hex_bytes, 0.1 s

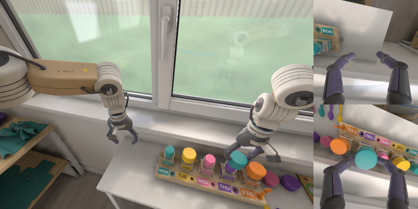R 302 441 249, 1 100 -1, -100 1 -2, 54, tips 0 -35 146, 0 35 147. L -138 462 335, 0 100 0, -100 0 4, 54, tips 0 35 146, 0 -35 147. Base. Camera 645, 0 61 79, 100 0 0

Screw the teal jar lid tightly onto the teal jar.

78291A7D07FE80171AB1280080080080080080080080080080080080093A800800800800800800800800800
